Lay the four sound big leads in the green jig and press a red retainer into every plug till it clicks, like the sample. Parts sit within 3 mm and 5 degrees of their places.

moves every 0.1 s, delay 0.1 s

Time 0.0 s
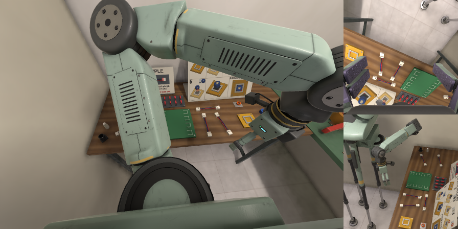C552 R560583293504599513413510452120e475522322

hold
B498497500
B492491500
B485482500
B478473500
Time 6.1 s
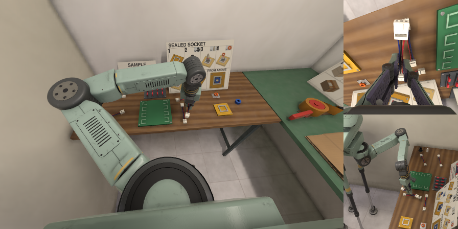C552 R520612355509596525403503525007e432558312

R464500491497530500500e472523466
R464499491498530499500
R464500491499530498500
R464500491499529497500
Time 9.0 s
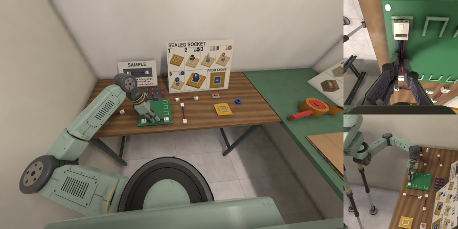C552 R476626344537593497490507599007e410593270

hold
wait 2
R500500500500500500514
R500500500500500500512
hold
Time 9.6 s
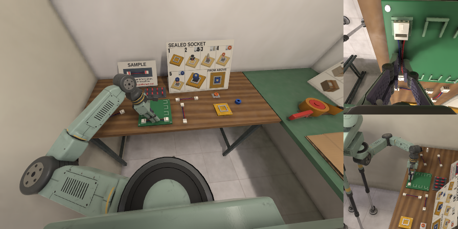C552 R476626344537593497491507599007e410593270

hold
hold
hold
R501493500
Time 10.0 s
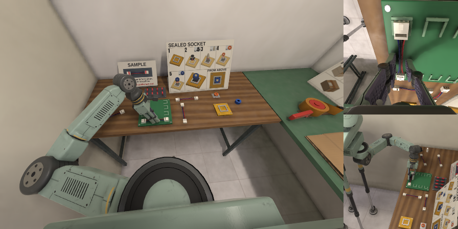C552 R476626344537593497491507599019e410593270

R502481501500499500500
R506472502499492502500e499486508
R512472503498482504500e499479510
R520477503497474505500
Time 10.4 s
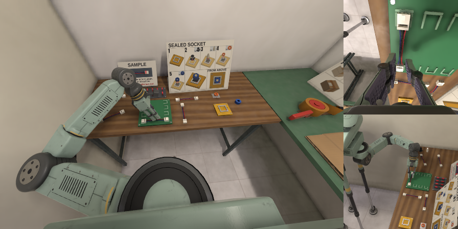C552 R478618344536593499483507598019e410590271

R524484505498471505500
R527490506499470504500
R528495507499470503500
R529498506500471502500
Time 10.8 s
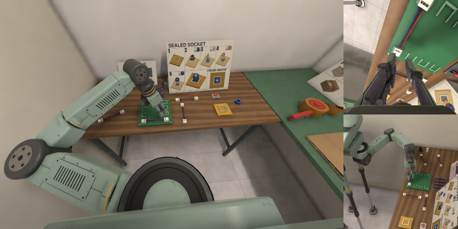C552 R488612346527596510444507583019e410579277

R529499507501470502500
R529500506502470501500
R529501507502469500500
R528502507503470499500e515483528
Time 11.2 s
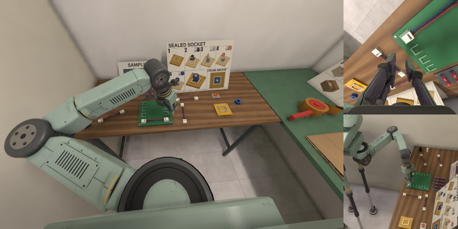C552 R500612349518596521415504553019e414570286

R528503508503470498500e517485530
R528507509504470498500e518490532
R525512510505470497500e520492531
R520519510505476497500
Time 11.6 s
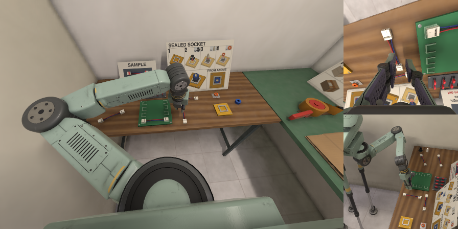C552 R511614352509595531401505514019e421563299

R513523511503485498500
R507521509501494499500
R502511505
hold
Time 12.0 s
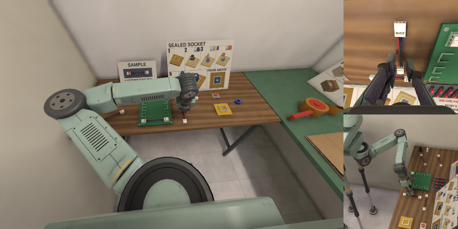C552 R516622356505593535400507495019e427564307

hold
hold
hold
R501509503500499500500
R502517506
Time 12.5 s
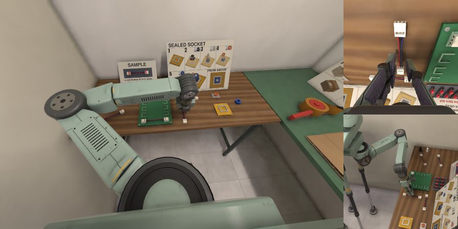C552 R516622356505593536400507495019e427564307

R502518506
R501512504
R500505502
R500502501
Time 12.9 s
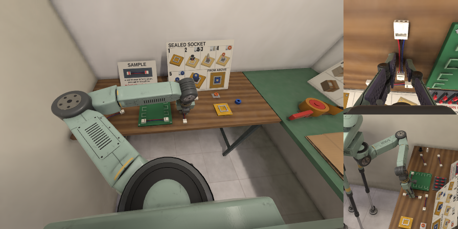C552 R517628358505593535400507495019e428567309

hold
hold
R500501500500500500480
hold
hold
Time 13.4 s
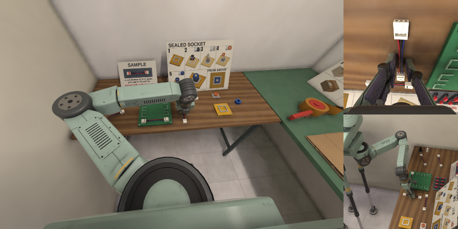C552 R517629359505593536400507495019e428568309

hold
hold
hold
R499493500
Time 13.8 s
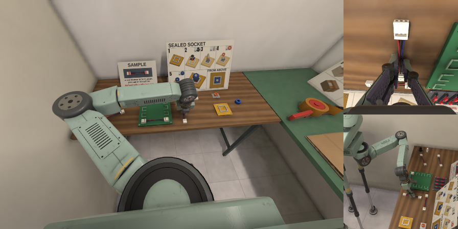C552 R517629359505593536400507495007e428568309

R499479500
R496468500499506501500
R490465499497516502500
R482471499496525503500
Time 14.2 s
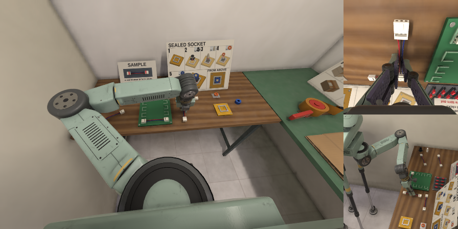C552 R516622359505594535400506497007e427564308

R475480499495529502500
R472490498495530502500
R470495498496531501500
R469498497497532501500e485519476
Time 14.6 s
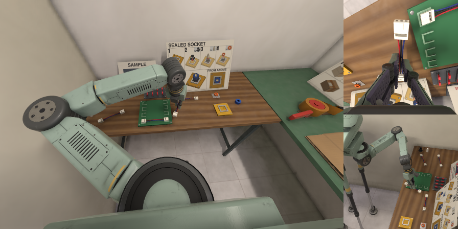C552 R508613358512595527404504529007e420563298

R469500498498532500500e488520479
R469500498498532499500e490521482
R469499498499532498500
R470500497500532497500
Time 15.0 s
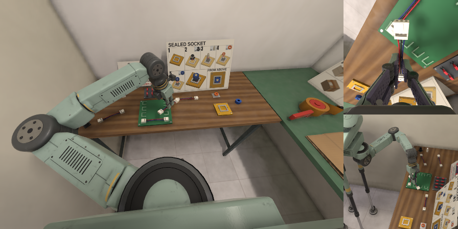C552 R494612357523596514431506572007e415571289

R470502497501531497500
R470506498501530496500
R472513498502530495500
R477521498502524496500
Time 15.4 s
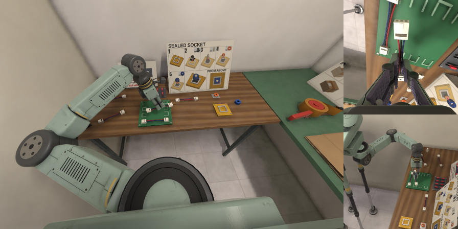C552 R482613356532595503468508594007e412580283

R487527499501513498500
R495523500
R499512500
hold
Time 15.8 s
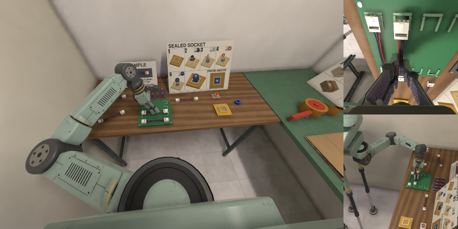C552 R475623355536593496491508599007e412587280

hold
hold
R500503500500500501500
R499507499
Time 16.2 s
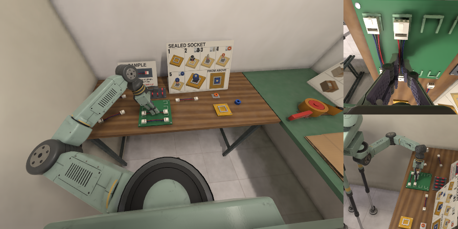C552 R475624355536593496490507599007e412588280

R499508499
R500506500
R501504500
R502502500
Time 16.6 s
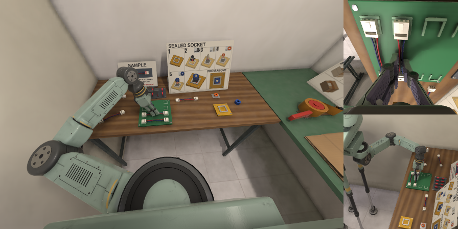C552 R475626355535594496490507599007e412589280

R501502500
R501502500500500499500
R500501500500500498500
R499500500
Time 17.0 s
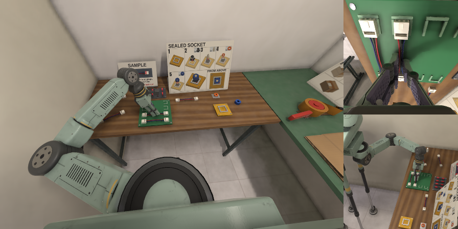C552 R475627355536593497490507599007e412589280

hold
hold
hold
R500500500500500500514
R500500500500500500512
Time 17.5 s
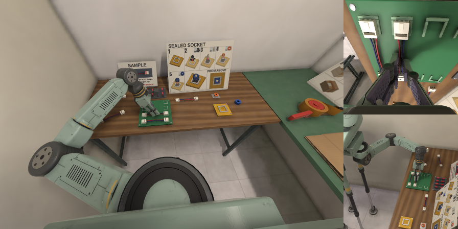C552 R475627355536593496490507599007e412590279

hold
hold
hold
hold
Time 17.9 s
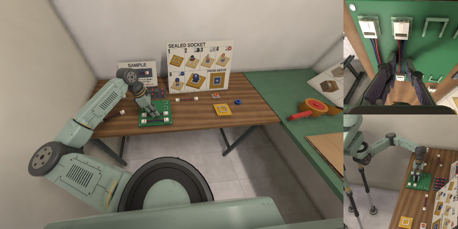C552 R475627355536593497490507599019e412590279

R500493500
R498479500
R488468500500497505500
R471465500502493514500
R457472499506489521500
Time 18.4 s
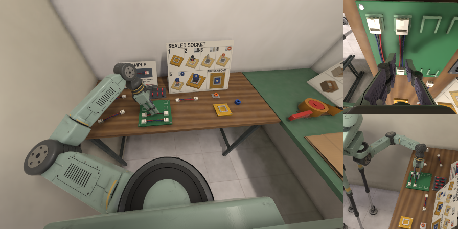C552 R473620355534594497489507599019e412585280

R450485499510488524500e492471475
R445496499509487524500e494479475
R439500500505486522500
R434500502496486519500e501471494
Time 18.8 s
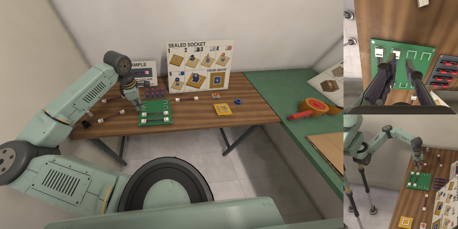C552 R454612355503599511473490596019e409571272

R434501503486486515500e508457512
R436505503481486512500e513451522
R439512501483486512500e513467525
R451520498488490511500
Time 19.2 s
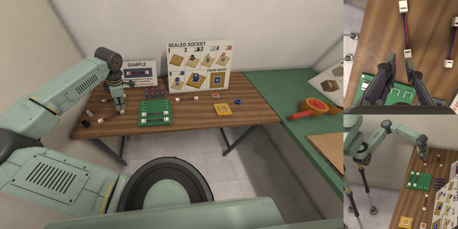C552 R431612356481598499459493591019e411556274

R469527496494495507500
R485523497499498503500
R494512498
hold
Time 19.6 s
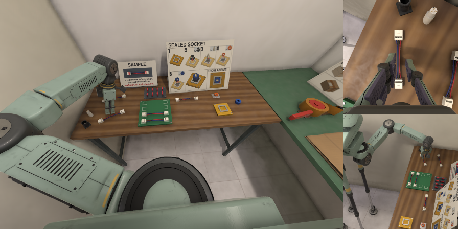C552 R413621355471594482448500585019e413555278

hold
hold
R502507497
R503513495
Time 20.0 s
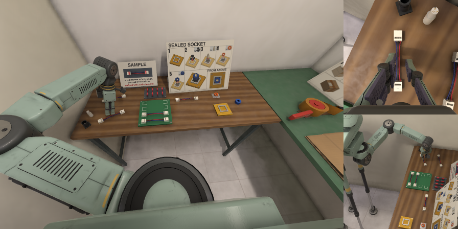C552 R412622355471594482448500585019e412556278

R500517494
R497515496
R497510498
hold
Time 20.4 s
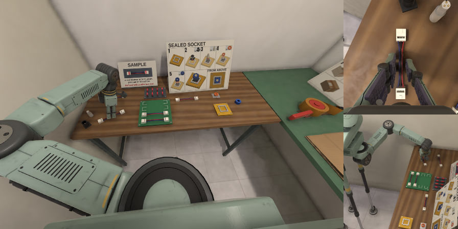C552 R412628353471594482448500585019e412558276

hold
R500501500500500500480
hold
hold
hold
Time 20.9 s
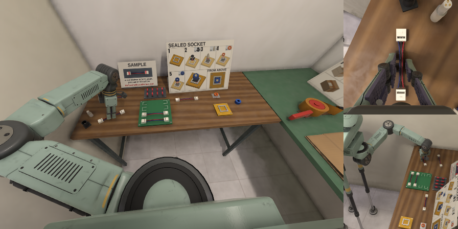C552 R412628353471594482448500585019e411559276

hold
hold
R500493500
R500481500
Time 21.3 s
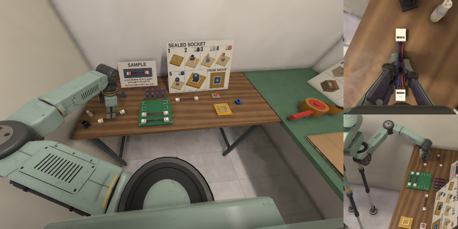C552 R412629353471594482448500585007e411559276

R506469502500502500500
R517461504500504500500
R532466508500507500500
R546479510500510500500
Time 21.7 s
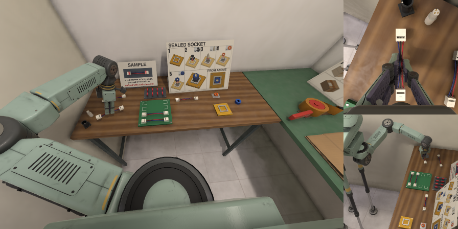C552 R414620353471594483449500586007e413553276

R554493512499511499500
R557499513499512499500
R559499514500512499500
R558499513500512500500
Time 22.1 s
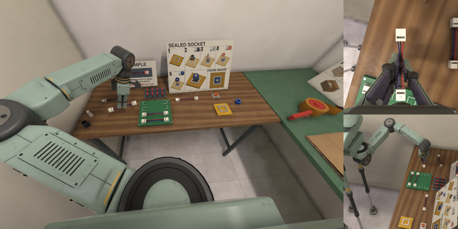C552 R436612358469594488464500593007e417549284

R558499513500512500500e516502533
R558500513500512500500
R554505513500511500500
R548515511500510500500
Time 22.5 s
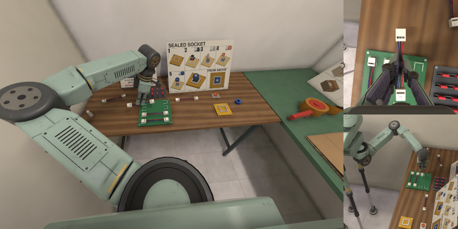C552 R459612363466594493480500598007e423549297

R535523508500507500500
R517527504
R505521501
R500511500
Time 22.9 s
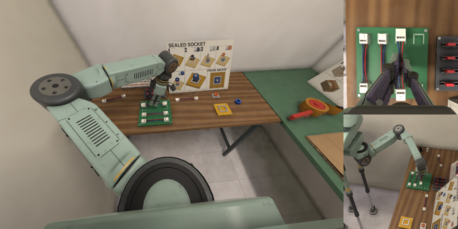C552 R474620367465594496490500600007e430552308

hold
hold
hold
hold
R500503499500501501500
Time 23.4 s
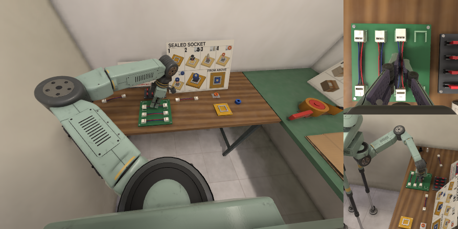C552 R474623367466594497490500600007e429554308

R500507499500502501500
R500508500
R500507500
hold
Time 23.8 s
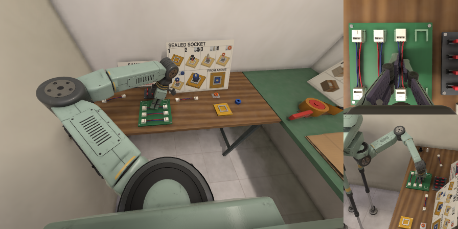C552 R474625366465594497492500600007e429555308

R502502500
R502502501
R501503501500500499500
R500502500
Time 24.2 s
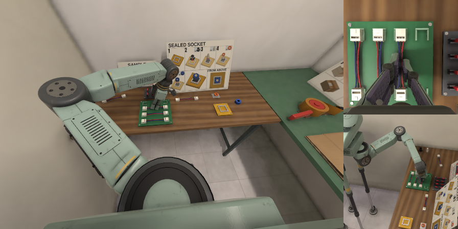C552 R475626367465593497492500600007e430555309

R499500500
hold
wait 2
R500500500500500499514
R500500500500500499512
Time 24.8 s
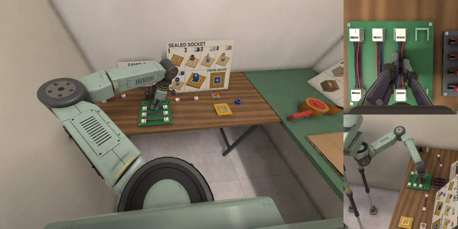C552 R474626367465594497492500600007e429555308

hold
hold
hold
hold
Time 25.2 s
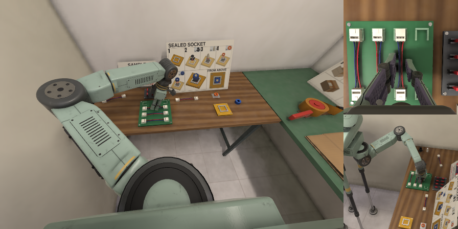C552 R474626367466594497492500600019e429556308

R500499500
R499488500
R496475502
R482466507503498500500
R467468511506496498500
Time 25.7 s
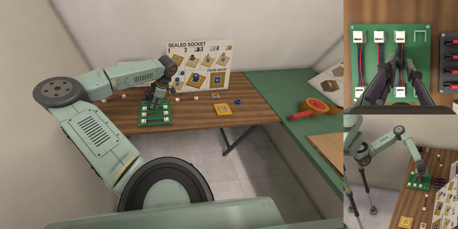C552 R474621367466594497492500600019e429553307

R452479516511495496500
R446490519514495495500
R443498520513495495500
R442500521510495496500e483515475
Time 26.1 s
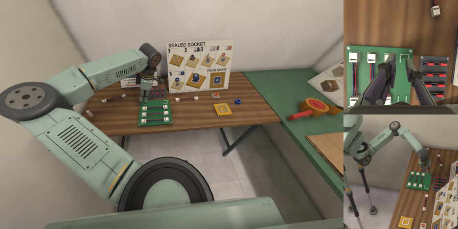C552 R457612373471595508485487598019e421550295

R441500522503494498500
R444500523495492501500
R445501524488491503500
R445503524485491505500
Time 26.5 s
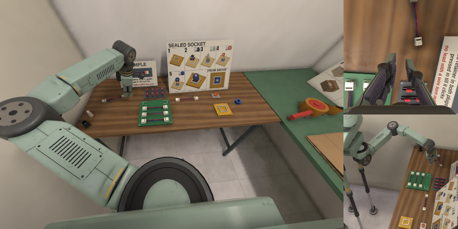C552 R433612382474596510476483596019e418554291

R448510521487492504500
R452517516491493504500
R465524508495495503500
R479525503
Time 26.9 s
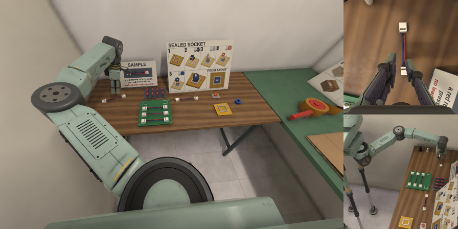C552 R411615390470595489465500594019e427557307

R492517500
R498506500
hold
hold
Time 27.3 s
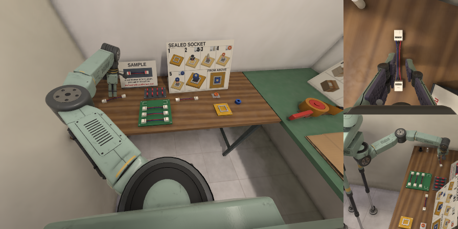C552 R406622391468594487463500593019e428561309

R500507497
R500513495500499500500
R498517495
R497516497
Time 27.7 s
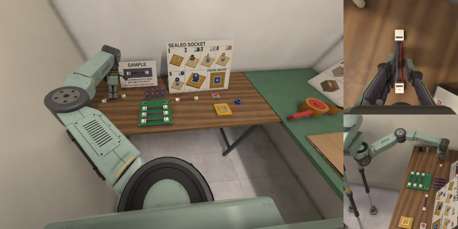C552 R406624390468594487463500593019e427562308

R497510498
hold
hold
R500501500500500500480
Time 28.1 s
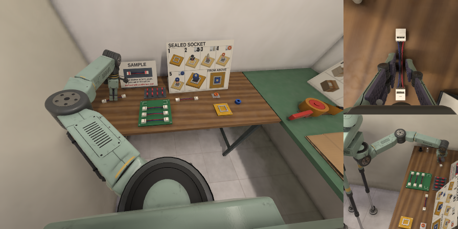C552 R405629389468594487463500593019e426564307

hold
hold
hold
hold
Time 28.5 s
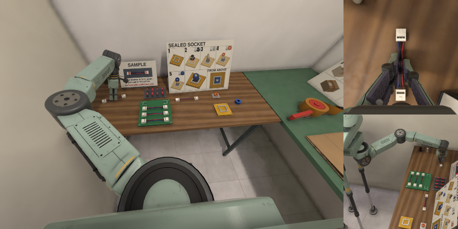C552 R405629389468594487463500593008e426564307

hold
R500493500
R500480500
R508466499500501500500
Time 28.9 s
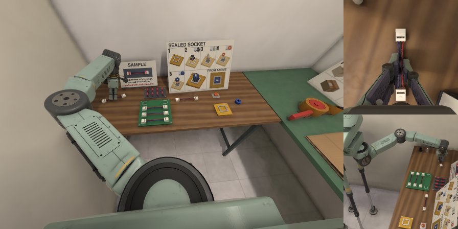C552 R405628389468594487463500593007e426564307

R521460497500503500500
R537467494500505500500
R551482492500506500500
R559494491499507500500e499494496
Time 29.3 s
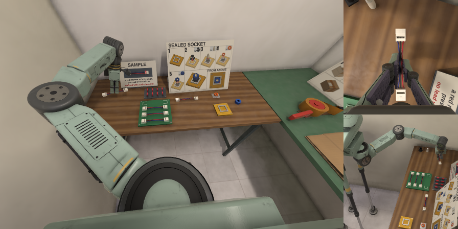C552 R415613388467594490468499595007e426555305

R562499491499507499500
R563500490499507499500
R562500490499507499500
R562500490499508499500
